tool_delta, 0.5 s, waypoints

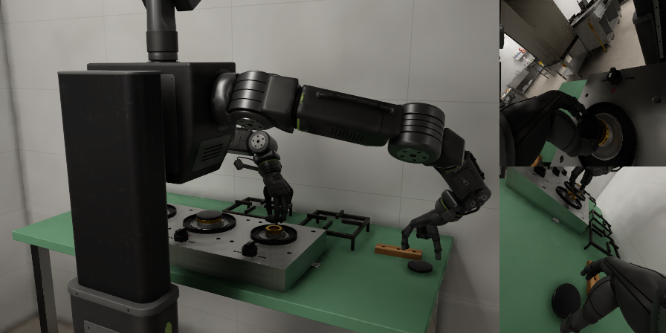R 425 468 1081, -1 100 0, -66 0 75, 74, tips 13 -4 105, 20 82 105, 6 82 105, -8 33 55, -18 33 50. L 62 405 1167, 0 100 0, -40 0 92, 38, tips 13 -13 105, 20 -64 105, 5 -63 105, -8 -35 47, -18 -34 43. Base. Camera 521, 0 22 97, 100 1 0

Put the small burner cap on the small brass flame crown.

R500500500t500500500i500500500m500501500r500500500l500500500 L501498507500500503485t502476495i499512498m500511497r500501501l500500500 B500500500
